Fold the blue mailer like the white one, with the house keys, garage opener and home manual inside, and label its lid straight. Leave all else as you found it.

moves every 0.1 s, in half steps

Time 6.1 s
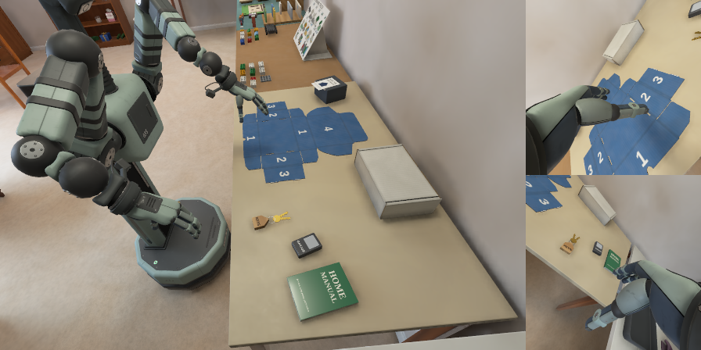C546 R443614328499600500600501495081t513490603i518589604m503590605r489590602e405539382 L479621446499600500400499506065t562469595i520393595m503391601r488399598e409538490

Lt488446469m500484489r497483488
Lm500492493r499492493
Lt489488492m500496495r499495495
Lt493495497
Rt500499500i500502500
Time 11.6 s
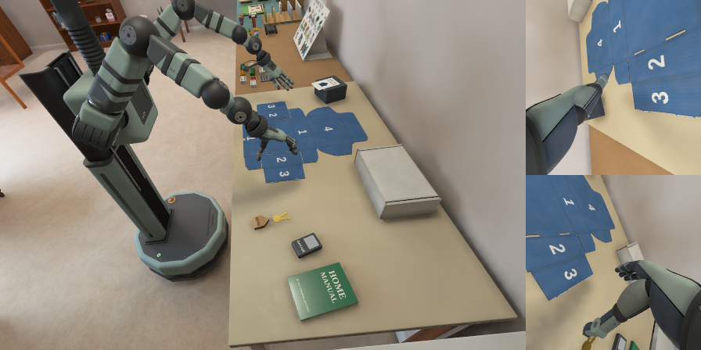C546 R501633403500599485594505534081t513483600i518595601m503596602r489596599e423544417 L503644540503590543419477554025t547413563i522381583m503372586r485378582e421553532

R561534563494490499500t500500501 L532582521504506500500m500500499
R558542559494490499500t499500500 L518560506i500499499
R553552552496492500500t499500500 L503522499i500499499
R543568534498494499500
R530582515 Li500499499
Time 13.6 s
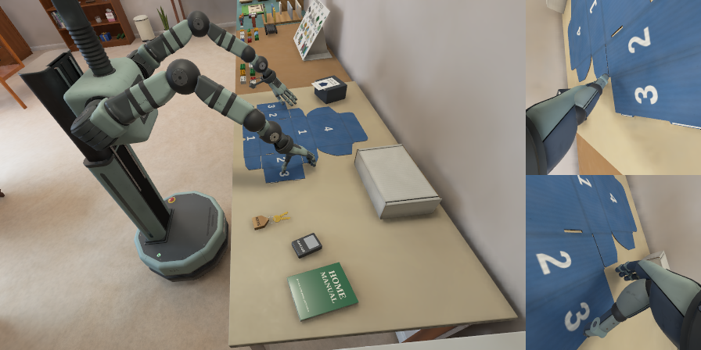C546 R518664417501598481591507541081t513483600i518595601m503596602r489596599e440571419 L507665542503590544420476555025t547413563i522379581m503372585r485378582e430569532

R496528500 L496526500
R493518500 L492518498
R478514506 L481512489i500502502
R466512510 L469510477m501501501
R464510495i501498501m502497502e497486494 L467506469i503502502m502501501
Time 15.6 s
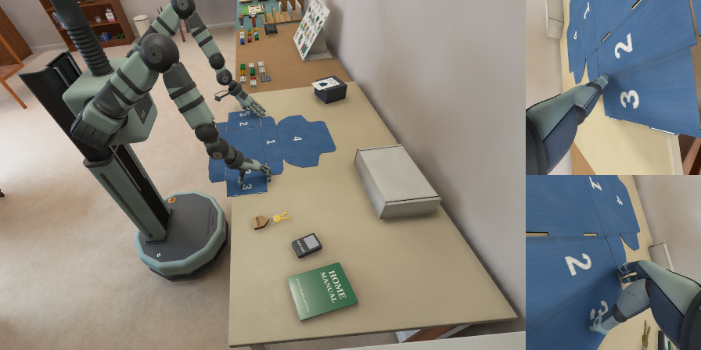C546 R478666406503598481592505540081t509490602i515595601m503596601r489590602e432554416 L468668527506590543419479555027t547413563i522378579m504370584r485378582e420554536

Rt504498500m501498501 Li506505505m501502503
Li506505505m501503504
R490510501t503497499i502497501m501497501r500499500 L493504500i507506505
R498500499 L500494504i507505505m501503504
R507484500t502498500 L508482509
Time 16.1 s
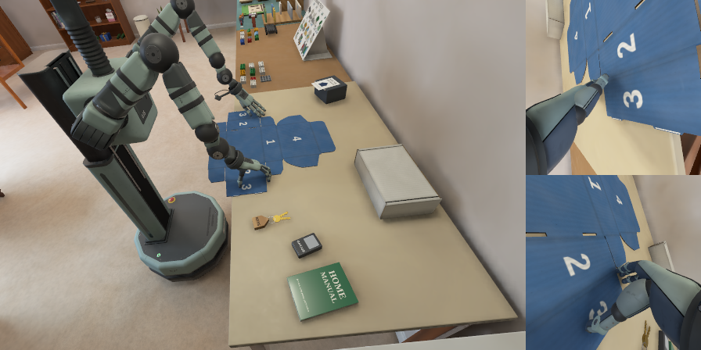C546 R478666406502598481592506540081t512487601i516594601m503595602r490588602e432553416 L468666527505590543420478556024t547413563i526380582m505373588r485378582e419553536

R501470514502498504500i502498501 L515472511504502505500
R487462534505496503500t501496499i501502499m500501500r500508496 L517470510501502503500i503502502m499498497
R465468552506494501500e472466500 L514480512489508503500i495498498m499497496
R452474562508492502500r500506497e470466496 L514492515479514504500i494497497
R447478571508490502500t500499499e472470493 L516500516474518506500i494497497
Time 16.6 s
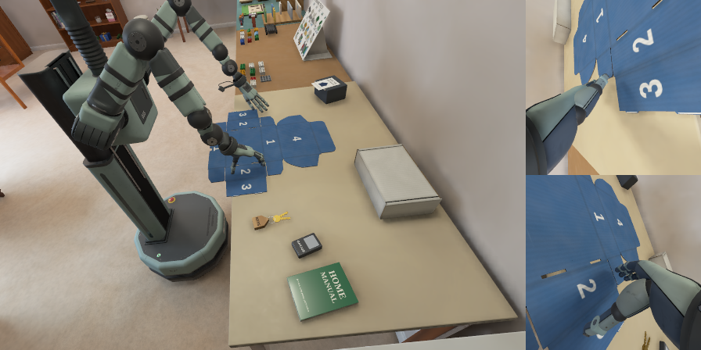C546 R471658419500599487589506545081t513484600i518595601m503595602r489596599e425545417 L473662531505594534425481564023t547413563i525381583m504374589r485378582e415552541

R448484574508492502500e474476501 L516502516472518505500i497498498
R450496575512496500500e487490506 L515502513472518505500
R449510579512500495500e499502513 L516502512472518505500
R453516581512502495500e509512512 L517504510473518503500
R452518583512502495500e516520512 L516504509473516503500
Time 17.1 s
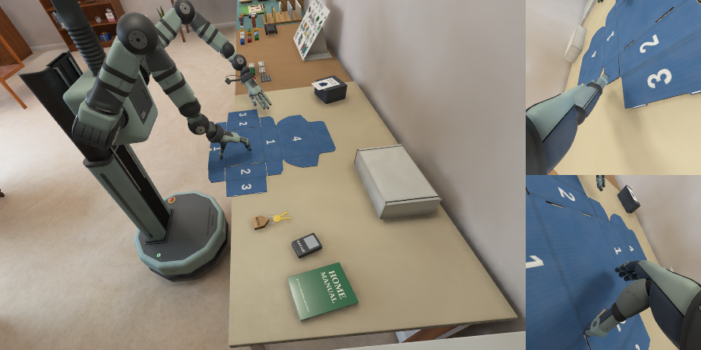C546 R458659441503600497588499547081t513484600i518595601m503595602r489596599e421543419 L478664533504600507438498578024t547413563i523379581m504374589r485378582e413562554

R452516583513504494500e519526518 L516504509472516505500
R455514578512502495500e518530529 L515504506473516503500
R472508548506500497500e513522521 L507502504483510502500
R489502515
hold
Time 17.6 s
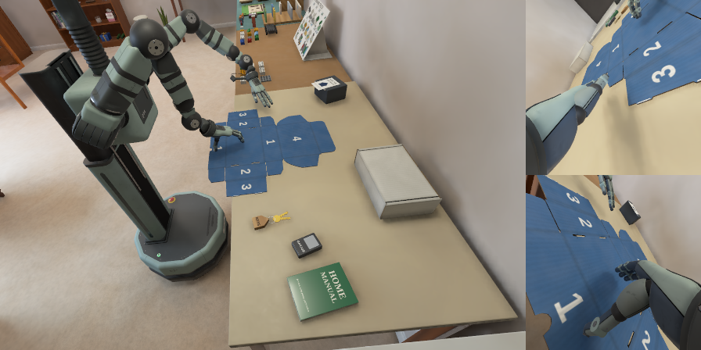C546 R450662455506600503589493546081t513484600i518595601m503595602r489596599e424548424 L480665535502600490445509583024t547413563i523379581m504374589r485378582e414573559

hold
hold
hold
hold
L498500499
L498498499
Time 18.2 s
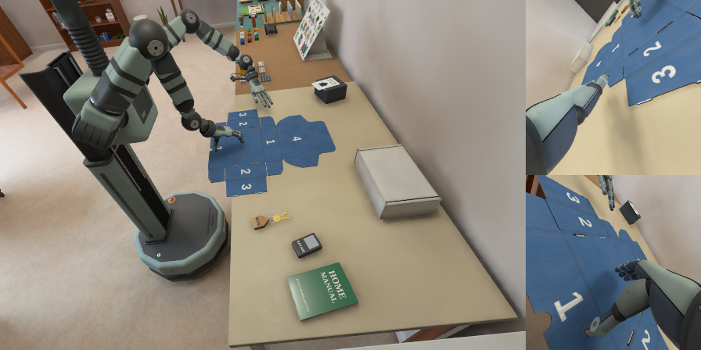C546 R450662454506600503589493546081t513484600i518595601m503595602r489596599e424548424 L480665535502600491445509583024t547413563i523379581m504374589r485378582e414573559

hold
hold
hold
Re512508484
Re530518457
Re541528438
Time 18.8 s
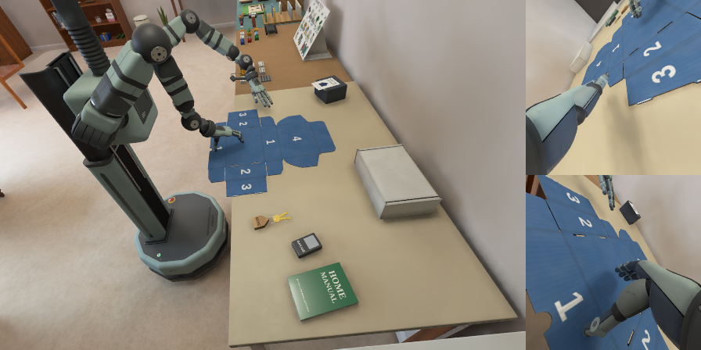C546 R450662455506600503589493546081t513484600i518595601m503595602r489596599e427549420 L480665535502600491445509583024t547413563i523379581m504373589r485378582e414573559

R499500497e542534436
Re538540439
R498500499500502500500e537546440
R497500498501502498500e533550447 L497500498
R495508497501500491500e524542486 L501512498495504501500
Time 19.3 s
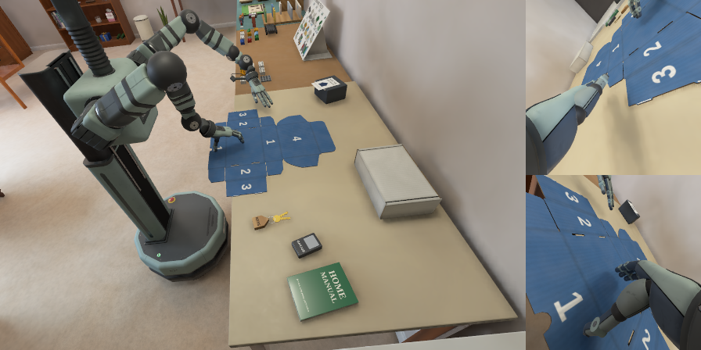C546 R450662454507600503589492545081t513484600i518595601m503595602r489596599e437560404 L480665534502599490446509583024t547413563i523379581m504373589r485378582e414573559

R493518496499500481500e515530539 L504528498488510505500
R491522499501500475500 L505538499484512507500
R490522501501500475500 L505540496483512506500
R491514499503500483500 L503526483489508503500
R494506499 L498508467
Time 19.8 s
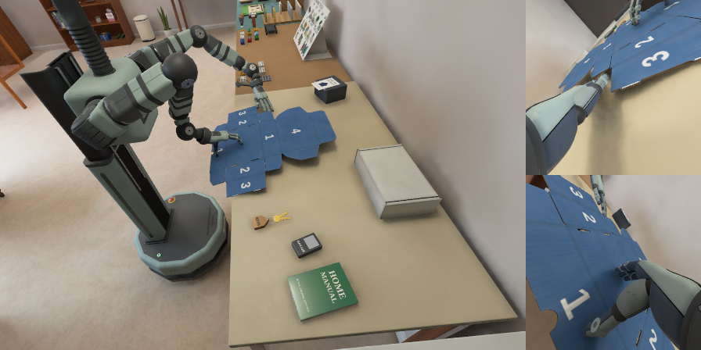C546 R450666455525597504586476545081t512483600i518595601m503595602r489596599e438568422 L482674532496598478453517586024t547413563i523379581m504373588r485378582e418588559

Rt501500500 L499496453
L498498455500500500500
Rt501500500 L500500472
L499498490
hold
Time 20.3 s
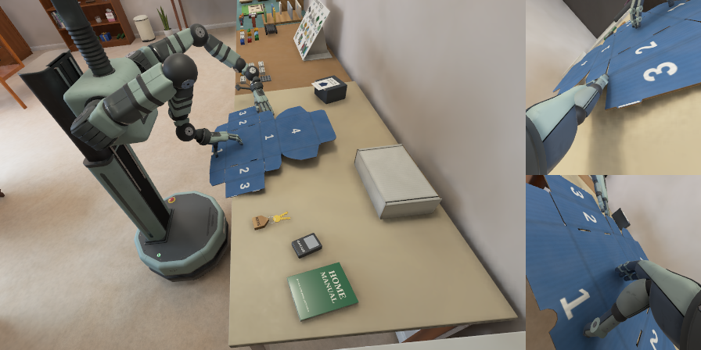C546 R450667454525597504586476545081t512483600i518595601m503595602r489596599e438569423 L482674525496597478453517586024t547413563i522379581m504373588r485378582e420586557

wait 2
Rt501501501
L499498497
R495500497
L498496496m500498497
hold
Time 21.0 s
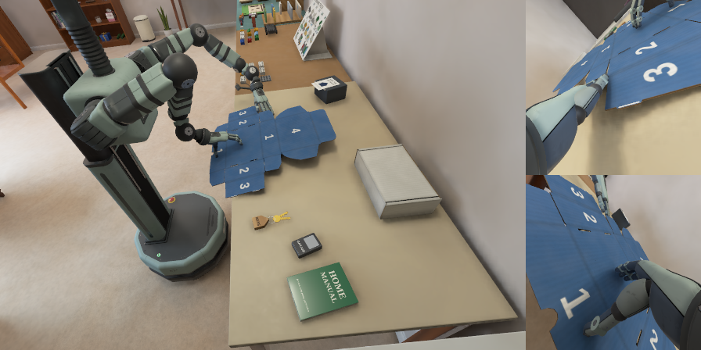C546 R449667454525597504586476545081t513484600i518595601m503595602r489596599e438569424 L482673525496597478453517586024t547413563i522379581m504373588r485378582e420586557

hold
R499498497495500513500
R501498498491502527500
R504496500493500533500t501500499
R503496502493500533500 L499494495503502499500
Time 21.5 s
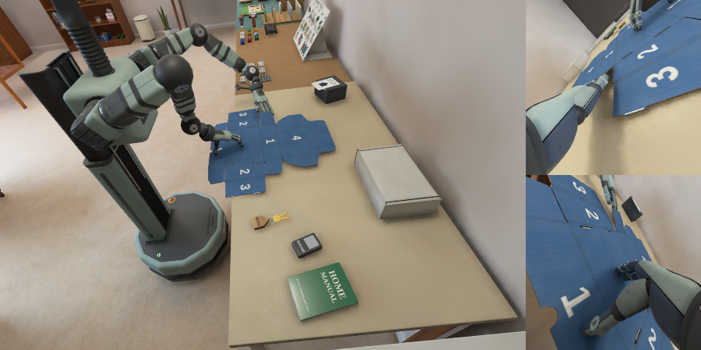C546 R450666454506600498589495545081t514484600i518595601m503596602r489596599e439564409 L482673524496598479453517587024t547413563i522380582m504373589r485378582e420586557

R503498502493500533500t500500499 L499478486507508500500
R503498502491500532500 L500460472513516498500
R503504499494498522500t499500500 L503456463515518495500
L508462458513516494500
R498512496499500506500m502501502 L511474453511514493500
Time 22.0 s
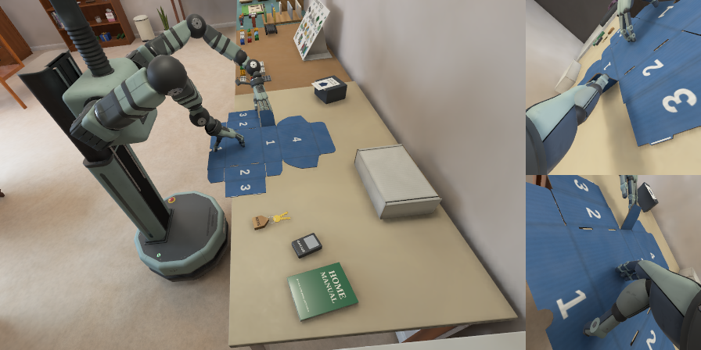C546 R450664454490599495588511546081t513484600i518595601m502594601r489596599e438561401 L483664516498599490465509593024t547413563i522380582m504374589r485378582e423576550

Rm502502502 L513486450508514493500i501499498
L516498449510514494500i500500499
Rm503503502 L515508451512514495500
L511518458510510499500m500497495
Rm503504501 L505528468506506501500i500500501m500496495
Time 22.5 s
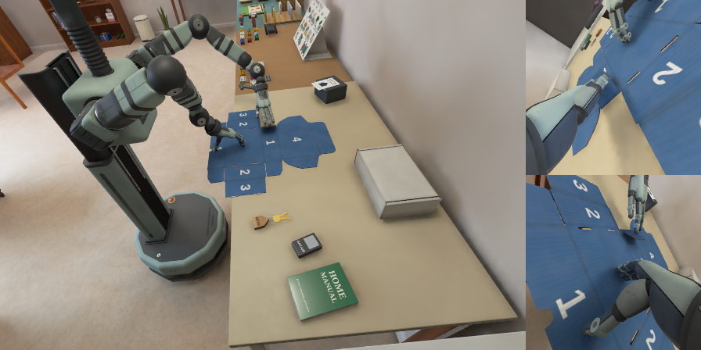C546 R450664454491599495589510545081t513484600i518595601m503594602r489596599e438561401 L487666504500600499476501597024t547413563i522380581m504374589r485378582e428574539

L503532479m500496494
L501526487m500497494
Rm502504501 L498490496m500497495
Rm503505501 L492452502m501498496
L483430509m501498495
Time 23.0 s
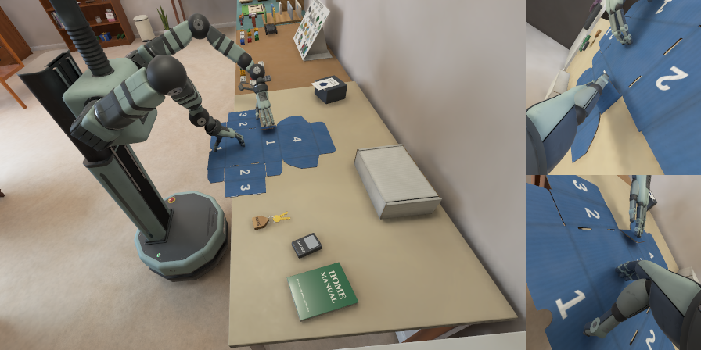C546 R450664454491599495589510545081t513484600i518595601m503594603r489596599e438561401 L486663502500600499477501597025t547413563i522380582m504371586r485378582e429573537

Rm503506500 L474424517498500499500m501499497e462444529
L458426529494500499500m500500499e449442540
L440436539494500499500e440444544
Rm502506499 L422466543496500500500m499500500e437452545
L409494545497498501500m500500499
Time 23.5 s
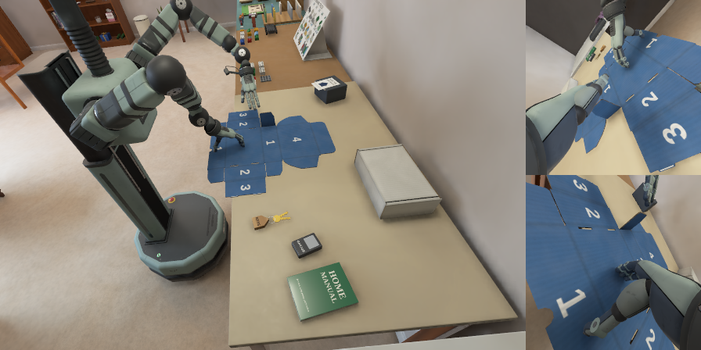C546 R450664454491599495589510545081t513484600i518595601m503595602r489596599e438561401 L470648511502600495476505597024t547413563i522380582m504373589r485378582e415557547

L406510547497498501500
L406516547497498501500
L404516546m500499499
Rm503506499 L411516541500498500500m500496495
Rm503507499 L447510524
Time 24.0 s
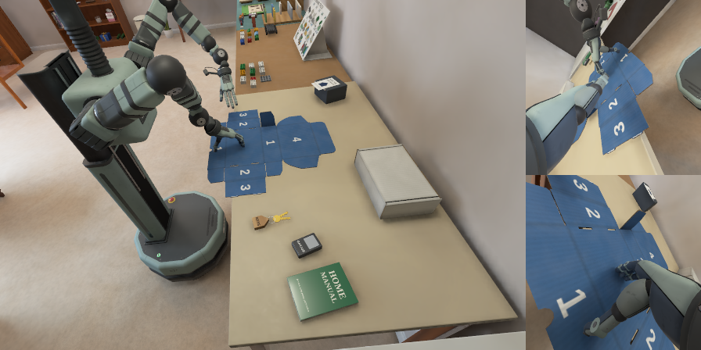C546 R450664454491599495589511545081t513484600i518595601m503596602r489596599e438561401 L445652523503600493474507596024t547413563i522380582m504374589r485378582e398551557

hold
L500500500
Rm502503501
hold
Rm501503501
Rm501502501 L502500501
hold
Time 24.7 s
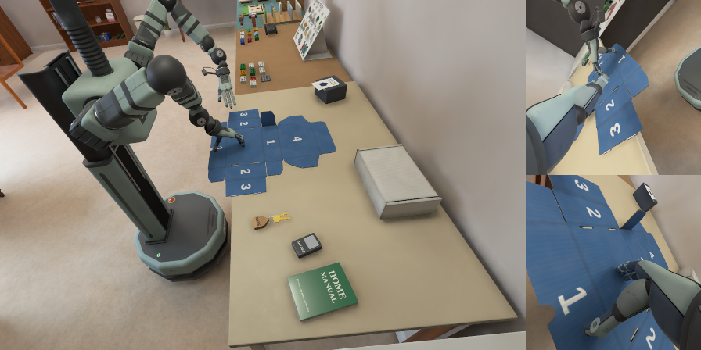C546 R450664454491599495589511545081t513484600i518595601m504598602r489596599e438561401 L445652524502600493474507596024t547413563i522380582m504374589r485378582e397551558

hold
Rm501501501
L500500500
hold
Rm501500501 L480512507497500501500
L446534522492500498500
Rm500500501 L427554530490502497500
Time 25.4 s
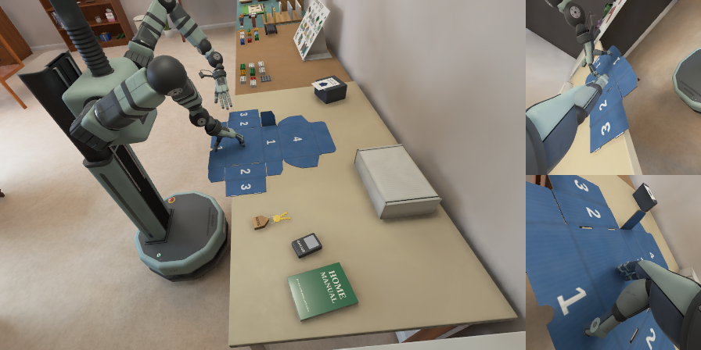C546 R450664454491599495588510545081t513484600i518595601m504597602r489596599e438561401 L437657527503599490474511596024t547413563i522380582m504374589r485378582e395553561

L430568529489506498500
L447578520491506499500
Rm501499501 L466584510494504499500
L482574494497504498500
Rm501499501 L495556476
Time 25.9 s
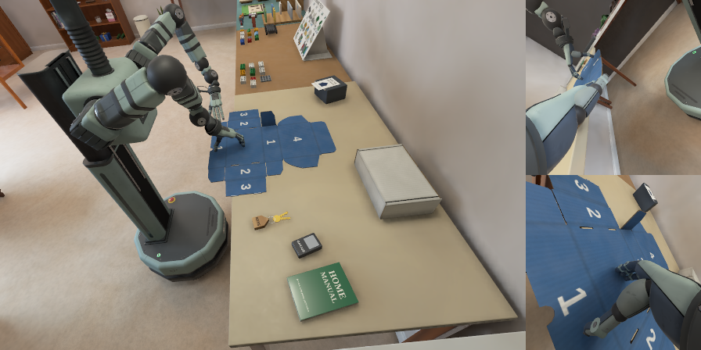C546 R450664455491599495588511545081t513484600i518595601m503597601r489596599e438561401 L426678529504598483479517596024t547413563i522380582m504373589r485378582e397569569

L504522461e519524499
L506486453503504499500e510490490
Rm501499502 L505458455504506500500
L504440461508504502500
L503436458510502503500
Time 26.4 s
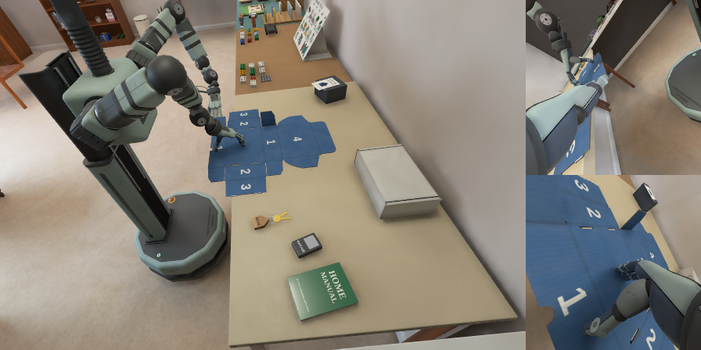C546 R450664455491599495588511545081t513484600i518595601m503597601r489596599e438562401 L428670518502599487482513597024t547413563i522380582m504373589r485379582e400564566

Rm500498502 L503444451511502502500i500499499
L503462439511500502500i500499499
L504482433512500503500
L504500438512500503500m500496495
Rm501497502 L503520446511502502500m500496494
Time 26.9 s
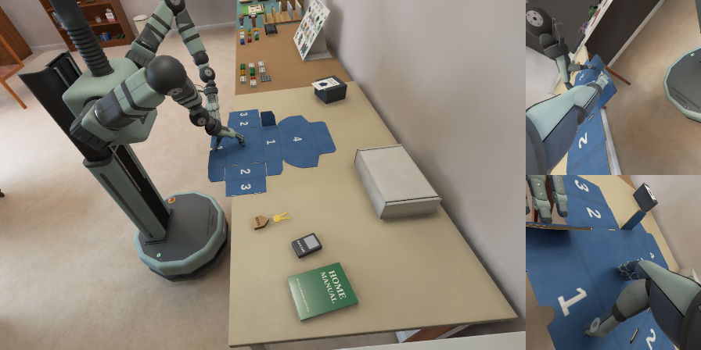C546 R450664455490599495588511546081t513484600i518595601m503597601r489596599e438562401 L429664503500600499482501598024t547413563i522379581m503374589r485378582e406554554

L503532458m500496494
L505538471502502501500m500496494
L497522489498502499500m500497494
L482488508494500499500m500497495
Rm500497503 L465472517489498498500m501498495
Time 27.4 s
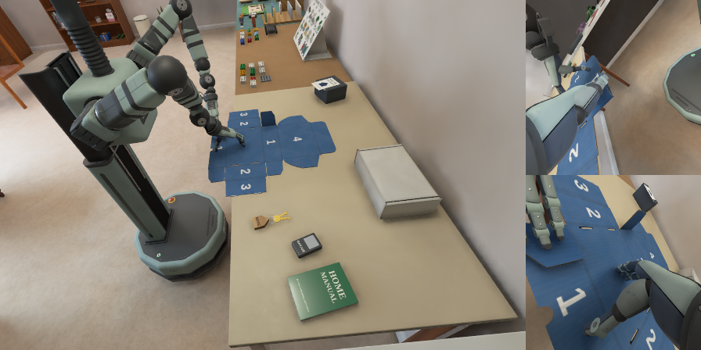C546 R451664455491599495588511546081t513484600i518595601m504596602r489596599e438561401 L427668499501600497483504598026t547413563i522379581m503371586r485378582e412558552

L451476518488496497500
L440494516488496497500m501500497
L430516513488494497500m501500500
Rm500496502 L442522508491496499500m500499501
L473512503
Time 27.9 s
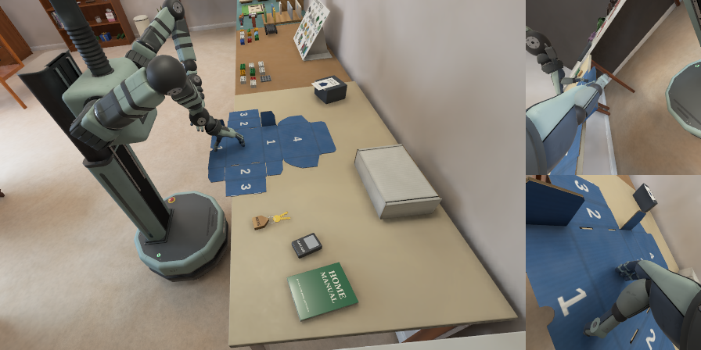C546 R450664455491599495588510546081t513484600i518595601m503596602r489596599e438561401 L412669503503599486479514597027t547413563i522379581m504369582r485378582e400563565

L494504499500500500500m499502503
Rm501496502
Lm500502502
hold
hold
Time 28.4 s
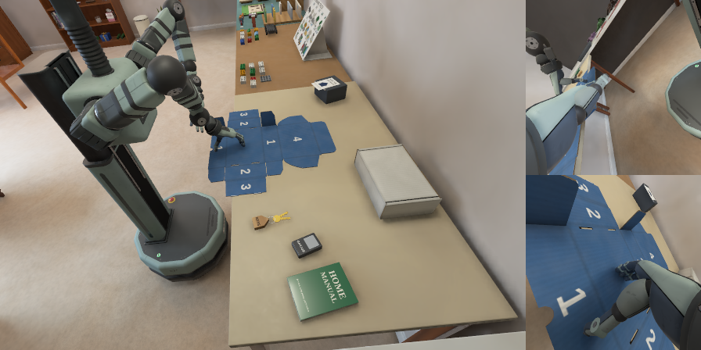C546 R451664455491599495588510546081t513484600i518595601m503596602r489596599e438561401 L412669502503599486479514597025t547413563i522379581m504371585r485378582e400564565

hold
R510500499497488505500t500501501i500498501m500495502r500498501 L501526498
R529488503499476502500t500504503i500495503m500493503r500495503 L501554498497500498500
R540486507504470498500t500508504i500492504r500492503 L502564497494500499500
R538492506505466496500t500509504i500494503m500496501r500496502 L501558498
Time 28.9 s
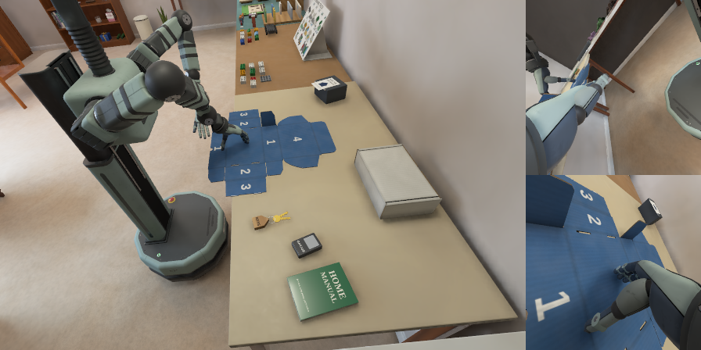C546 R457662456493600495579509561081t513489603i518589604m503589605r490590601e438562395 L412680502503599484479517596025t547413563i522379581m504371585r485378582e403574568

R536496505506464494500t500504502i500496502m500496501r500496501e505526455 L498536499498500499500
R535496507507464492500t500502501i500498501m500496500r500496501e506528462
R537498508507464492500t500502501i500497501
R535502507504466493500t500503501i500499500m500501500
R526512503503474495500t500508502i500497501m500499500r500499500
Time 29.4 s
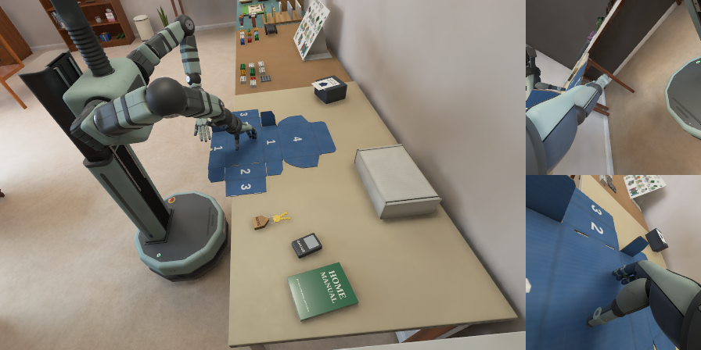C546 R467662459499600499555501583079t513494605i518585605m503586605r490586603e439568386 L412683502504598483479517596025t547413563i522379581m504371585r485378582e405580568

R515522502504484498500t500501500i500501500 L503500495500498500500
R504528500t500501500i500499500m500499500 L520502477500490500500
R498526499t500503501i500497501m500499501 L535500463500482500500
R496524495497500501500t500509502i500494501m500499501 L527480465502488501500
R497524494t500507501i500498500 L514456476504496500500e503460488
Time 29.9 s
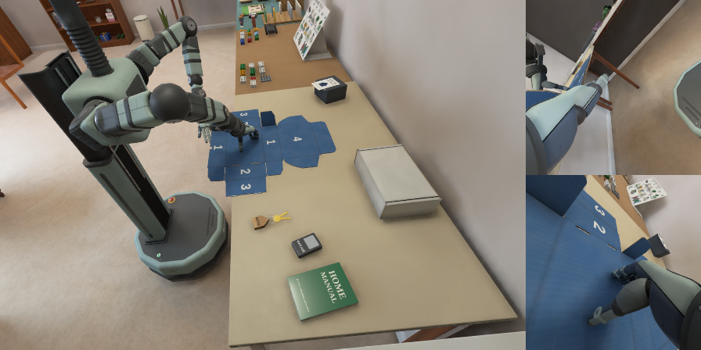C546 R469665460501600501551498586075t513495605i518581606m503582605r490585602e441572386 L418681496505599485471516594025t547413563i522379581m504371585r485379583e409580566

Rt500506501i500499500m500501501 L510440483504502500500e492440486
Rt500504501i500501500 L514436483504504500500e493428480
R495524493t500504501 L525438480506506501500r501498498e497432468
Rt500503501i500501500 L535446479506504501500r499498498e502436464
Rt500502500 L543456481503504502500e509448461
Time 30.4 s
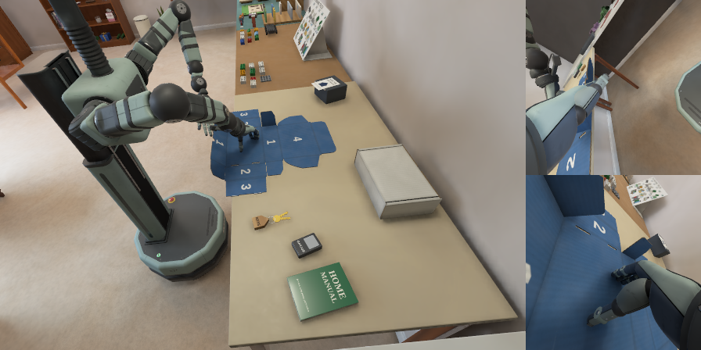C546 R469665460501600501551498586075t513494605i518582606m503582605r490585602e441572386 L423666492503599489474511596025t547413563i522379581m504371585r488379584e408564560

Ri500502499m500502501 L549464482503504502500r497498497
L551474488r496498497
L539480497504502500500r496498496
Ri500502499 L496482523503508499500r495498496
Rt500502501 L453480549500512500500r495497496
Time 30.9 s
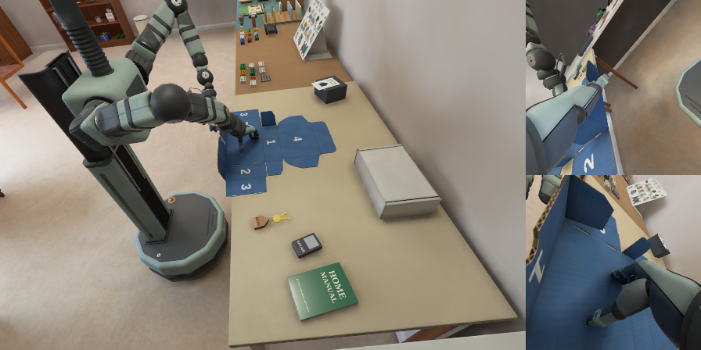C546 R470665460501600501551498586076t513493604i518581607m504582605r490585602e441572386 L429660494502600492480508598025t547413563i522379581m504371585r486378581e408556554

L440472564502510501500r495497497
Ri500503499 L452462571503508502500r496497497
L481450572505504503500r500501502
L509438572508498502500r502502503
L522434573510496503500r503503503e438444467
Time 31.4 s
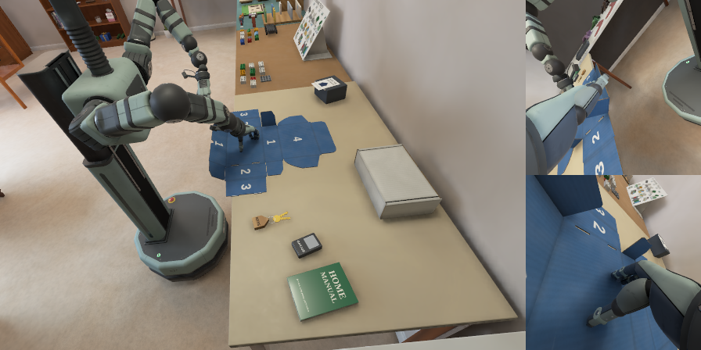C546 R469665460501600501551498586075t513493604i518581607m503582604r490585602e441572386 L423647513501600496483504598025t547413563i522379581m504371585r484377581e385545559

L524438567510496503500r502501501e466444448
L515460541508498502500e486464460
Le497488485
hold
hold
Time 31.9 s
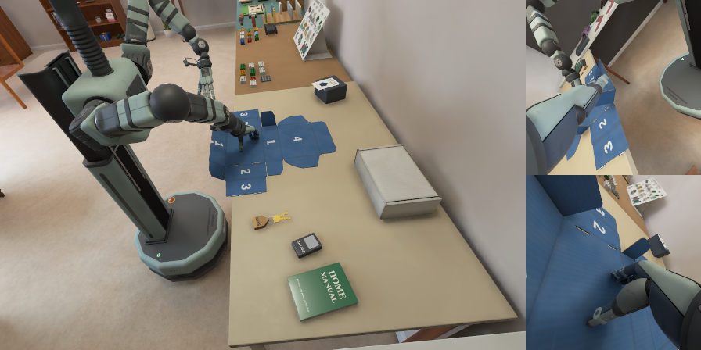C546 R469665460501600501551498586075t513493604i518581607m503582604r490585602e441572386 L425640521500600500482500598025t547413563i522379581m504371585r485378581e380537551

hold
hold
hold
L502500497
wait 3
Lt503501500
Lt519517507i499503502m500502502r500501501
Lt525545521i497504504m500507504r501504503
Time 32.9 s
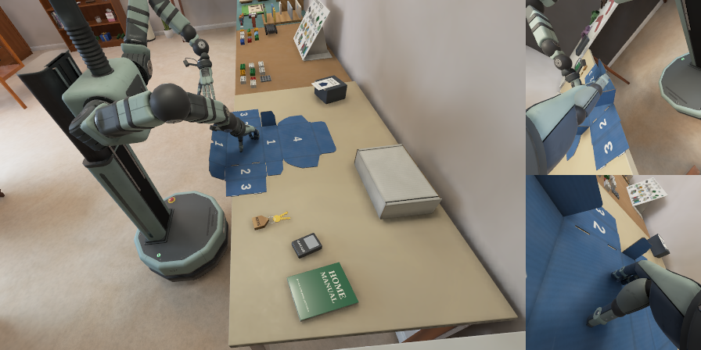C546 R469665460501600501551498586076t513493604i518581607m503582604r490585602e441572386 L426640520500600500482500598028t552416564i522380582m504372586r485378581e380537551

Lt508573532i496507506m500511505r503506505
Lt471588527i496508506m500515503r504506503
Lt443578509r503507503
Lt454550496
Lt474524490
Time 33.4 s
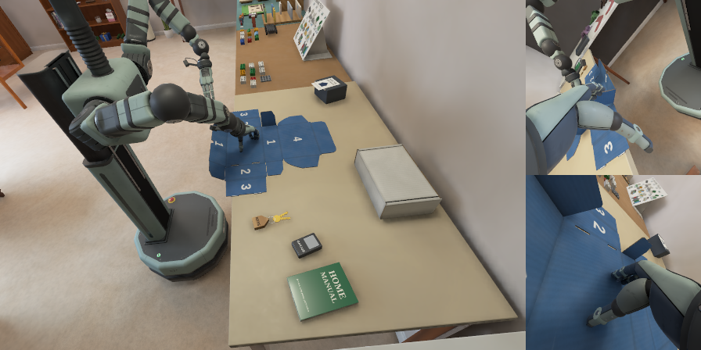C546 R469665460501600501551498586076t513493604i518581607m503582604r490585602e441572386 L426640520500600500482500598081t523522596i517390590m504389591r489388587e380537551

Lt490510493
hold
Lt496501498
L519500490499500502500t499497502i500504503m500504503r500504503
L556498475498500503500t500494506i500508506m500508506r500507506
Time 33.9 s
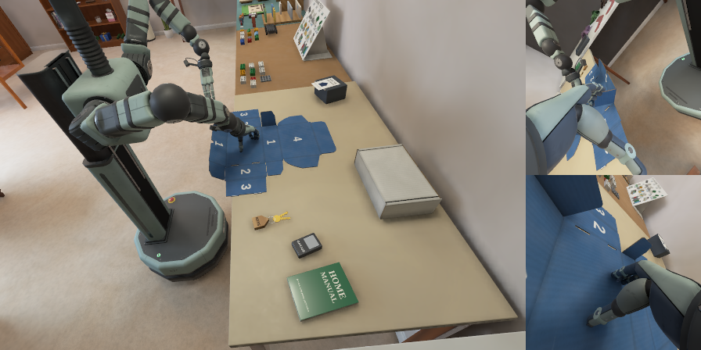C546 R469665460502600501551498586076t513494605i518582607m503582605r490585602e441572386 L427640520500600500482500598081t512531590i517390590m504390591r489389588e382538551

L581496464500500504500t500491508i500510508m500510508r500510508
L588494461499500506500t500490507i500511508m500511508r500511508
L588494461499500506500i500511507m499511507r500511507
L587494462500500504500t500495503i500512507m499512507r500511507
L585494461500500504500t500495502i500511505m500512504r500511504
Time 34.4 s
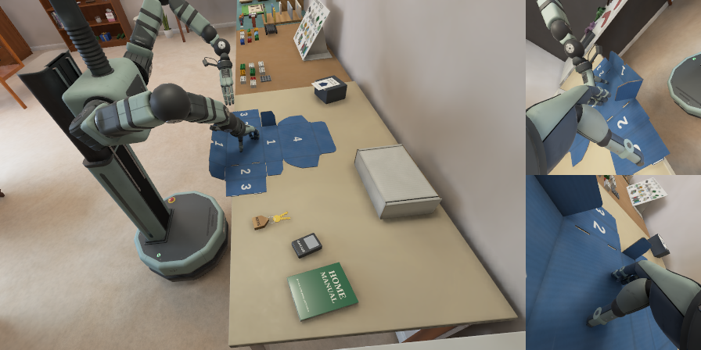C546 R469665460501600501551498586076t513493604i518582607m503582604r490585602e441572386 L450639510494600500482499598081t513519599i517406602m503406603r489405600e401543547

L585496461497498505500t500495503i500511504m500512502r500512502
L586496464497498505500t500494503i500511501m500511500r500512501
L586496464500500504500t500493503i500509500m500511500r500511500
L587496462500500504500t500492503i500509500m500511500r500510500
L587498462497500505500t500491502i501509500m500511500r500510500
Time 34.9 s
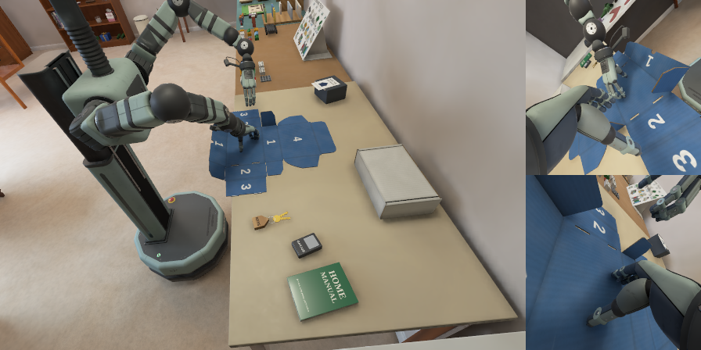C546 R469665460501600501551498586076t513494604i518582606m503582605r490585602e441572386 L474638500489599499482499598074t512509603i517423605m503424605r489423602e418554539

L585508468496498511500t500491501i501506500m500505500r500506500
L582522474495496520500t500490500i500505500m500505500r500505500
L571538481495494525500t500490500i500505500m500504500r500504500
L554552487496494523500t500490500
L528556491497496517500t500497500i500501500m500501500
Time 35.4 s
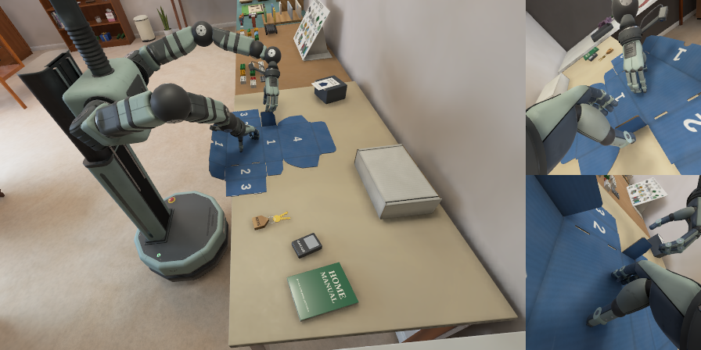C546 R469665460501600501551498586076t513494605i518582606m503582604r490585602e441572386 L493646493470595494479500598050t513495605i518432605m503433605r489432602e434581529

L506550494498498508500t500491500i500506500m500503500
L492544498t500499500i500501500m500500501
L487540499t500497500m500499500
L489530498500500500500t500498500i500498500m500499500
L495516497t500498500
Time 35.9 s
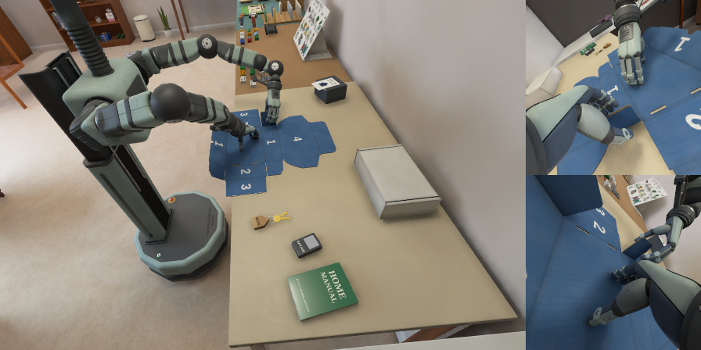C546 R469665460501600501551498586076t513494605i518582606m503582604r490585602e441572386 L492657492467594493479500598044t513490605i518434605m503433605r489432602e436590528

hold
L500500500
hold
Lt500497500i500503500m500504500r500503500
Lt500495500i500505500m500505500r500505500
Li500505500m500505500r500505500
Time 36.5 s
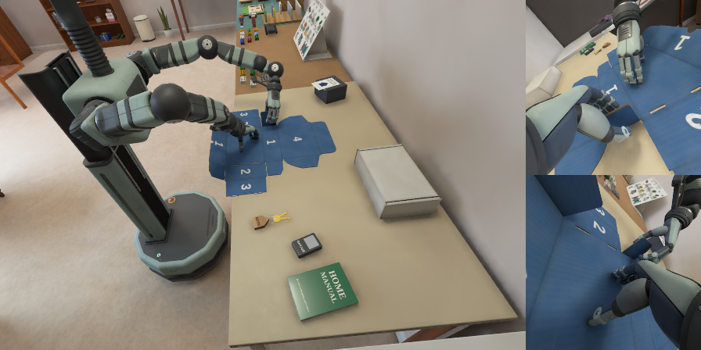C546 R469665460501600501551498586076t513494605i518582606m503582604r490585602e441572386 L492658492467594493479500598036t513485605i518437605m503437605r490436602e436590528

Lt500495500i500505500m500505500r500505500
Lt500496500i500505500m500505500r500505500
Lt500495500i500505500m500505500r500505500
Lt500495500i500505500m500505500r500505500
Lt500495500i500505500m500505500r500505500
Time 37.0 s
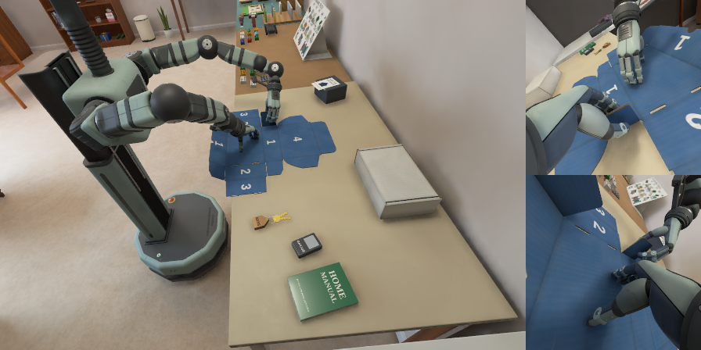C546 R469665460501600501551498586076t513494605i518582606m503582604r490585602e441572386 L492658492467594493479500598022t513479605i518444605m503444605r490443602e436590528

Lt500495500i500505500m500505500r500505500
Lt500495500i500505500m500505500r500505500
Lt500495500i500505500m500505500r500505500
Lt500494500i500505500m500505500r500505500
Lt500494500i500505500m500505500r500505500
